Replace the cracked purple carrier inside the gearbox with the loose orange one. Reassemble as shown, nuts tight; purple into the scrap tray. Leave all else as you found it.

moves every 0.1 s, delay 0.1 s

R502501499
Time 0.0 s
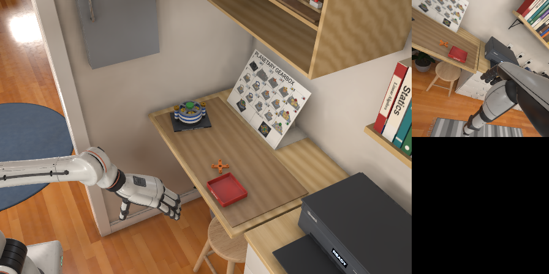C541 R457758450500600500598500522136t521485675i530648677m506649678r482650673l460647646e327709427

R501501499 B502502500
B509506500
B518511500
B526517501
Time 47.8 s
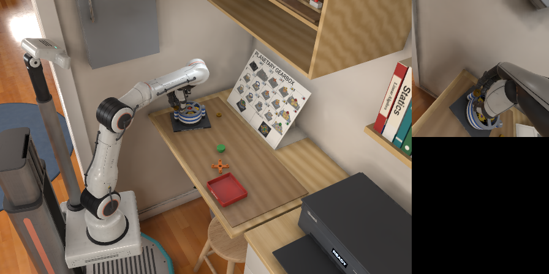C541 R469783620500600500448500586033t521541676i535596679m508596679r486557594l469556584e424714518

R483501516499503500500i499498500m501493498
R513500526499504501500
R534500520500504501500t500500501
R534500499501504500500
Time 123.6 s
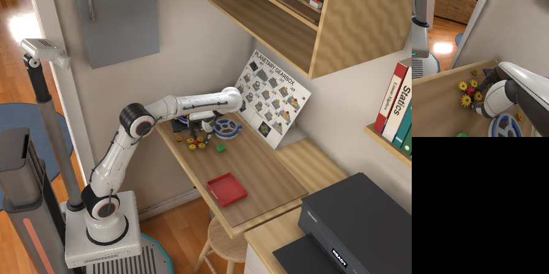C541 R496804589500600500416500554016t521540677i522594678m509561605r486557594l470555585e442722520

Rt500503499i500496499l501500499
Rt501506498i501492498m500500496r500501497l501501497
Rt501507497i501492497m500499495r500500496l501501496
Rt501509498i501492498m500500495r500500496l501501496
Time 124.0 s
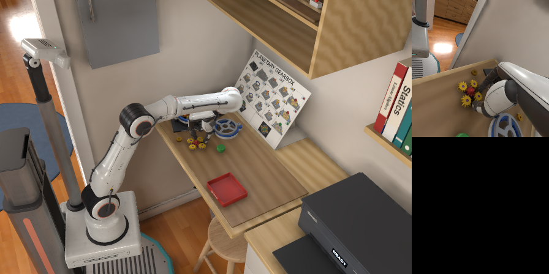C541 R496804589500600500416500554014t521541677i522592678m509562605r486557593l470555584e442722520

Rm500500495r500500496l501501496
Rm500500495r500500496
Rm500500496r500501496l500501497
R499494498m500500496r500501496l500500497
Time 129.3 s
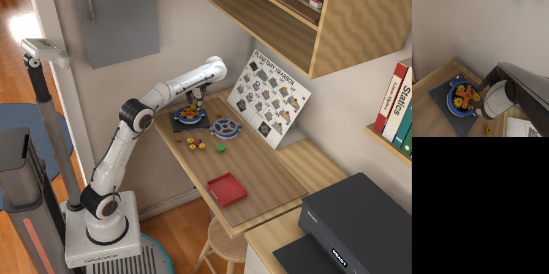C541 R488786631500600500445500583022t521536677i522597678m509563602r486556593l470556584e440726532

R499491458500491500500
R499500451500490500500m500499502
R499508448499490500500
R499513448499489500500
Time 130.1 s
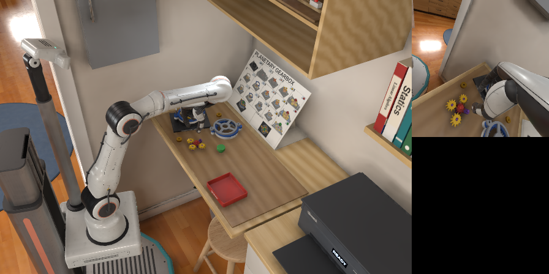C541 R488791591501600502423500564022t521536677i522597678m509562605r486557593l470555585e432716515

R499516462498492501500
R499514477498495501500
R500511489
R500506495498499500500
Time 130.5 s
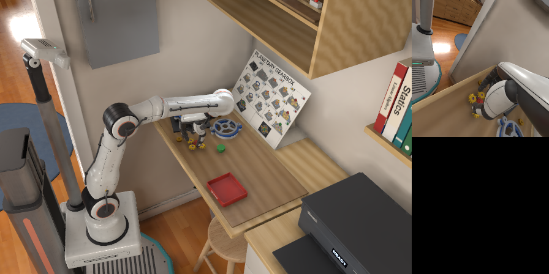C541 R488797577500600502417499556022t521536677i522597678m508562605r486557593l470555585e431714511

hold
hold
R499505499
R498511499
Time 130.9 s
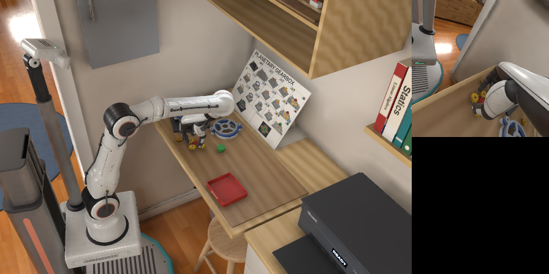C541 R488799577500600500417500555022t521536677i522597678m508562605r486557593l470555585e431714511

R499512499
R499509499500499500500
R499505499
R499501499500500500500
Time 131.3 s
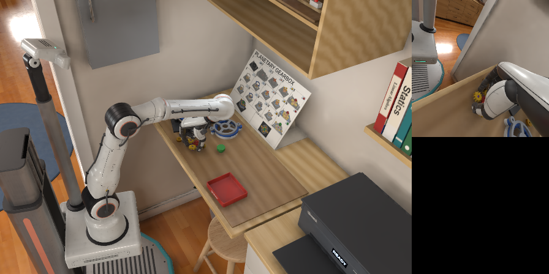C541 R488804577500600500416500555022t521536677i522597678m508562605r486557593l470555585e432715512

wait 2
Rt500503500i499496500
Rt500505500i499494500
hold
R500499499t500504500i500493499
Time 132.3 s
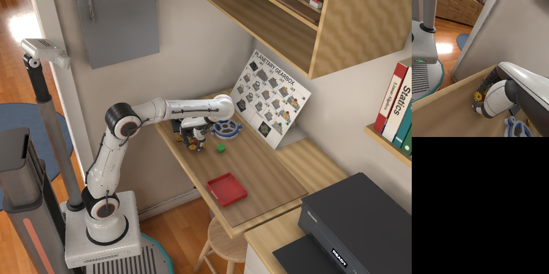C541 R488804577500600500416500555015t522540677i522591678m509562604r486557592l470556583e432715512

Rt500508498i501492498m500500495r500500496l501501496
Rm500500495r500500496l501501496
Rr500501496
R499497499m500500496r500501496l500501497
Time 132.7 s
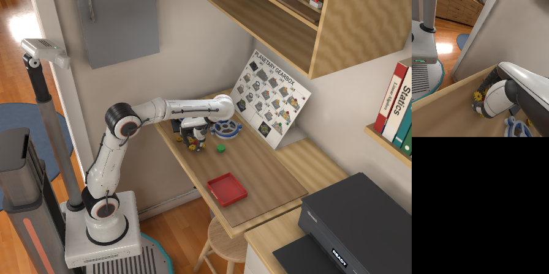C541 R488804577500600500416500555013t522541676i522590678m509562598r486557587l470557578e432715512

R499489499m500500496r499501496l500501497
R499479502500501500500
R496473515500505500500m500500496r499501497l500501497
R492473530500510500500
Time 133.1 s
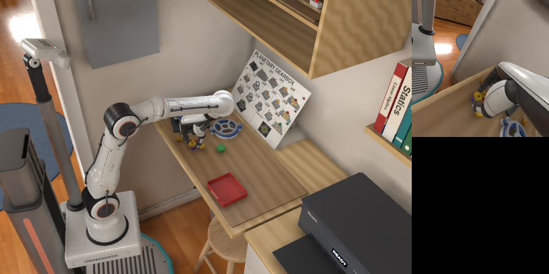C541 R488798578500600500417500556013t522541676i522590678m509562593r486557583l470558575e431714511

R489477541500514500500m500501497r500502498l500501498
R488481548500516500500
R488483550501516500500t499507498m500502498r500502499
R488484550502517499500
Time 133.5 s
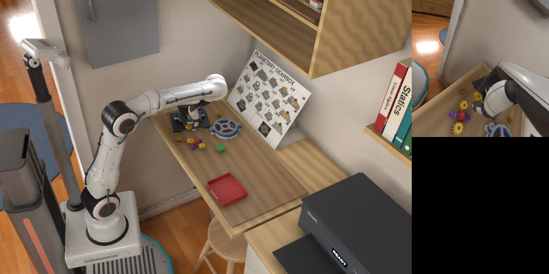C541 R483788597499600498431501572014t522541676i522590678m509563590r486559580l469559573e429714514

R488488549502517499500
R488494545502515499500
R491502532502511499500
R495507517503506499500
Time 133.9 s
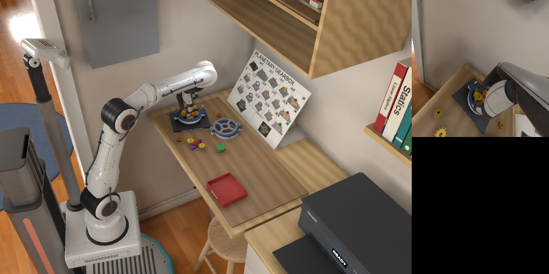C541 R478785617499600497450502586014t521541676i522590678m509564589r486560580l469559573e428715519

R498506506503503499500
hold
hold
hold
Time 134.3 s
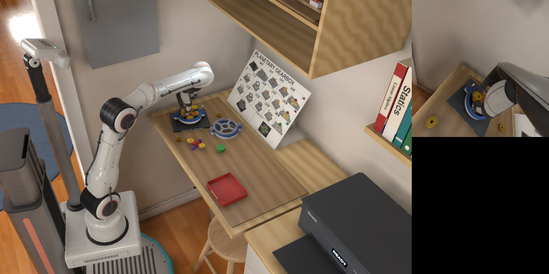C541 R477787620500600498453501588015t521541676i522590678m509564589r486560580l469559573e427715520

hold
hold
R500500499500499500500
R500500500500497501500
R501500500500496501500
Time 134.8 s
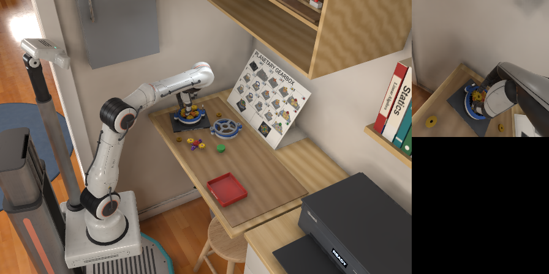C541 R478787620500600499452501588015t521541676i522590678m509564589r486560580l469559573e427715520

R501500499500496501500
R500501499500497500500
R499502499
R499503499
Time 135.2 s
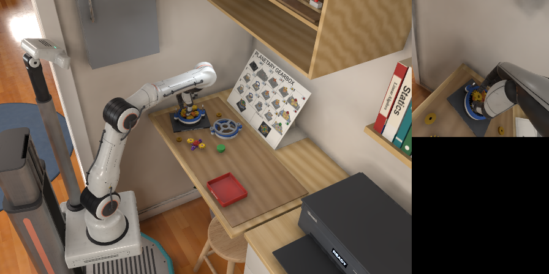C541 R478788621499600499448501585015t521541676i522590678m509564589r486560580l469559573e429716521

R499503499
R500504499
R500504499
R499503498
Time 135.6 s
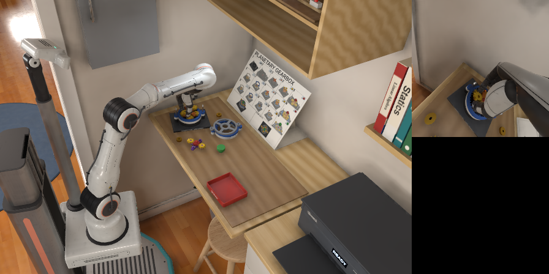C541 R478790621499600499448501585015t521541676i522590678m509564589r486560580l469559573e429717522

hold
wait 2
Rt500504499i500496499
Rt499500500i500499500
Rt500499500i500501500
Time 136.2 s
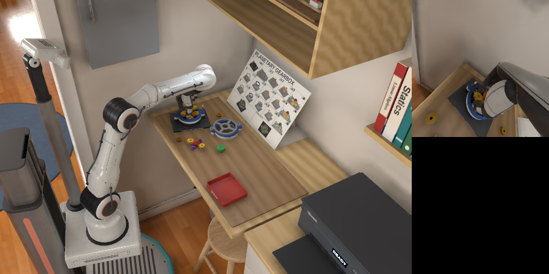C541 R478790620499600499448501585015t521541676i522590678m509564589r486560580l469559573e429716521

Rt500498500i500502500
Rt500498500i500502500
R500499499t500497500i500503500
Ri500504500m500498504r500499502l501498503
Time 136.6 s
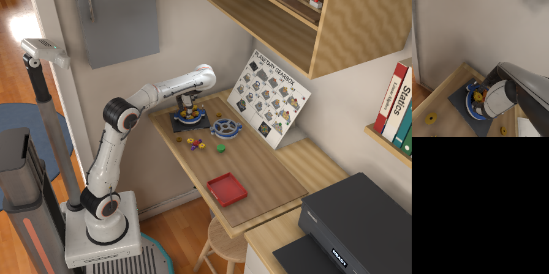C541 R478790620499600499448501585018t521539676i522593678m509564589r486560580l469559573e429716521

Rm500499506r500496505l501496504
Rm500499511r500498508l501498507
Rm500499509r500499506l500499505
Rm500501506r500500504l500500503
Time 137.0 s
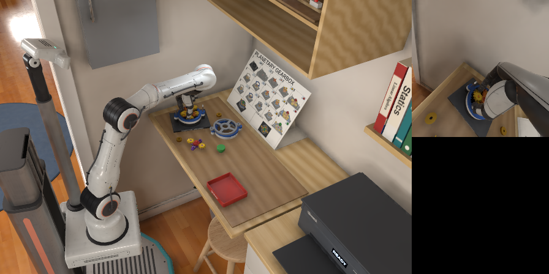C541 R478790621499600499448501585022t521537676i522597678m509562595r486557585l470556577e429717521

Rm500500503r500500503l500500502
R499493499m500500503r500500503l501500502
R499483499m500500503r500500503l501500502
R500478495500503500500m500500503r500500503l501500503
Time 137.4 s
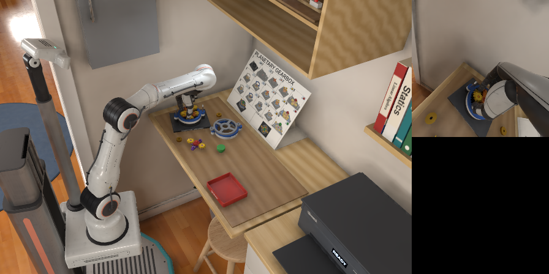C541 R478790621499600499448501585022t521536676i522597678m509562602r486557590l469556581e429716521

R502481489500509500500r500500503
R503488483500515500500l500500502
R503496481501518500500
R503501480501518500500
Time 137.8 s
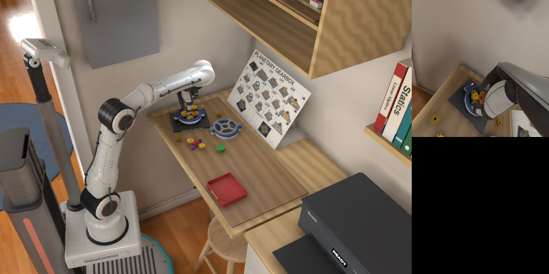C541 R479782617499600499459501591022t521536676i522597678m509562605r486557594l470556584e425714516

R504503480500518499500
R504503480500518499500
R503503480500518499500
R504505480500518499500
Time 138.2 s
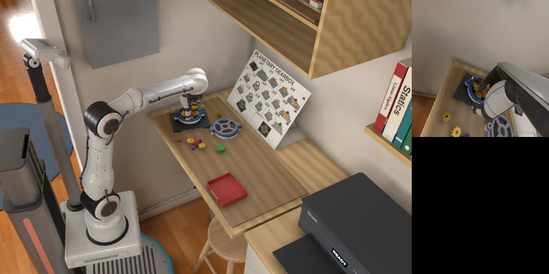C541 R481784608499600500486500599022t521536676i522597678m509562605r486557594l470556584e416710506

R504508480500517499500
R504510480500517499500
R504510480500518499500
R504510480499518499500
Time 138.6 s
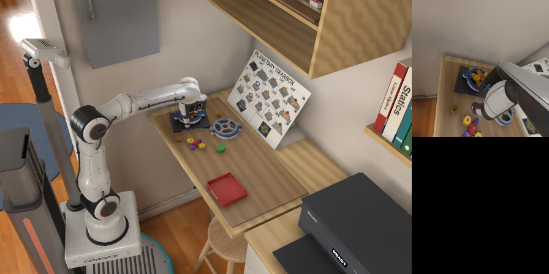C541 R483788600499600500514500599022t521536676i522597678m509562605r486557594l470556584e408708498

R504511480499518499500
R504511481500517499500
R503511482500516499500
R503512485499514499500
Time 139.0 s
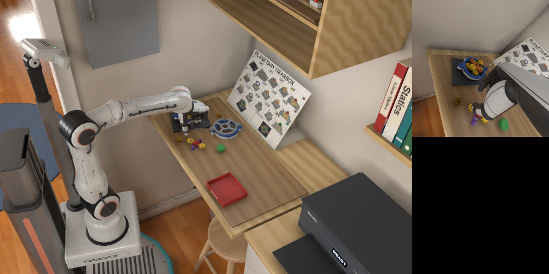C541 R485793591499600501544500590022t521536676i522597678m509562605r486557594l470556584e399708491

R502513490499509499500
R501510495499504500500
R500505498
hold
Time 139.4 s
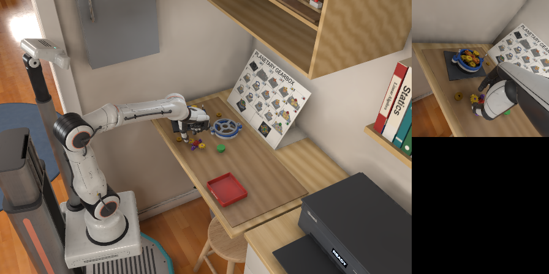C541 R486798587499600500554500584022t521536676i522597678m509562605r486557594l470556584e398708490

hold
hold
hold
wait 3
R500506499
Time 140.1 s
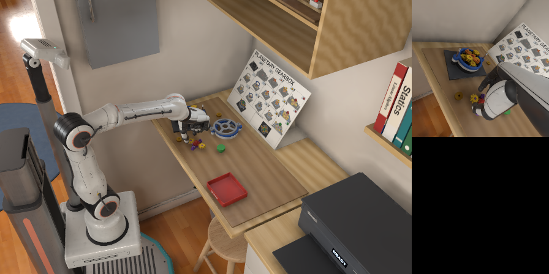C541 R486799587499600500554501584022t521536676i522597678m509562605r486557594l470556584e398708490

R500512499
R500514498
R500511498501499499500
R500506499
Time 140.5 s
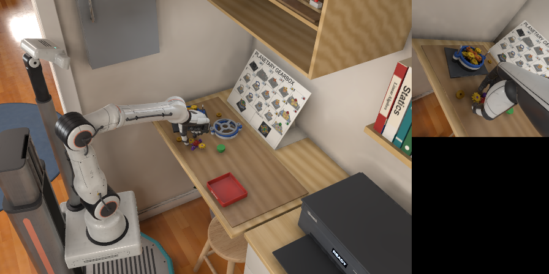C541 R486803587499600500554501584022t521536676i522597678m509562605r486557594l470556584e399708491

R500501499500500500500
hold
hold
Rt500502500i499497500
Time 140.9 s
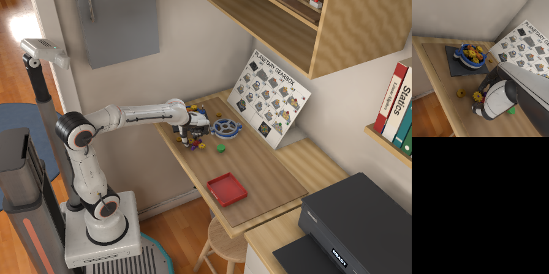C541 R486804587500600500553500585021t521536676i522597678m509562605r486557594l470556584e399708491

Rt500504500i499495500
Ri500494500
Rt500504500i500493499
Rt500503500i501493499
Rt500499500i500496499
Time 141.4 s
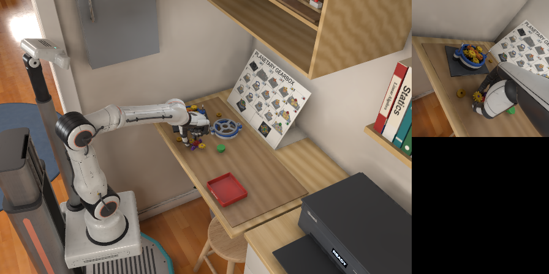C541 R486804587500600500554500584015t521540676i521592678m509562605r486557594l470556584e399708491

Rt501502499i501496499r500500499
Rt501507498i501492498m500500496r500500496l501500496
hold
Rm500500495r500500496l501501496
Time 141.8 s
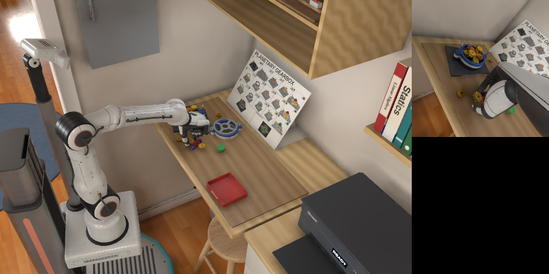C541 R486804587500600500554500584014t522541676i522590678m509562603r486557592l470556582e399708491

Rm500500495r500500496l501501496
Rr500500496
Rm500500496r500501496l500501497
R500498499m500500496r500501496l500501497
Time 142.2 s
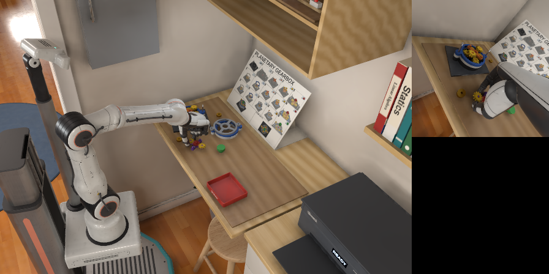C541 R486804587500600500554500584014t522541676i522590678m510562597r486557587l470557578e399708491

R500491499
R500482501m500500496r499501496l500501497
R498474507m500500496l500501497
R497470516500501500500
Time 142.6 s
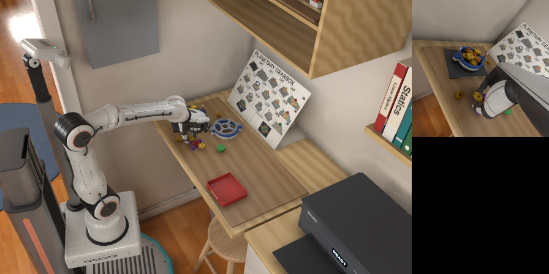C541 R486799587500600500554500584014t522541676i522590678m510562592r486558582l470558574e398708490

R495473528500502500500m499502498r500502498l500501499
R493478539500502500500
R492482543500502500500
R492483544501503500500t500507499m500500499r499502499
